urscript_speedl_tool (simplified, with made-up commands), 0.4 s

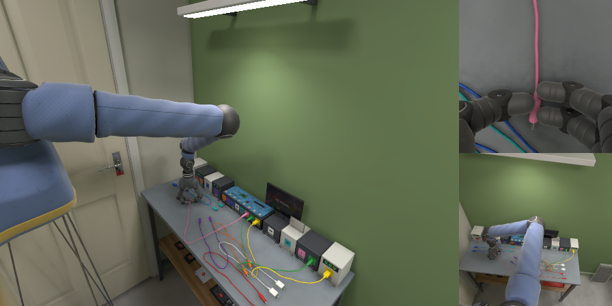R -218 813 1090, 0 100 0, -100 0 0, 1, tips 0 -12 157, 15 10 159, -15 12 159. Base. Camera 814, 1 41 91, 100 -1 0

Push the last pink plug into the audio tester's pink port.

speedl(in_tool([-0.001, -0.001, -0.027, 0.00, 0.00, 0.00]), a=5)
rq_move(255)
set_thumb([0.000, 0.000, 0.000])
set_index([0.000, -0.002, -0.002])
set_middle([0.000, -0.003, -0.003])
set_base([0.000, 0.000, 0.000])
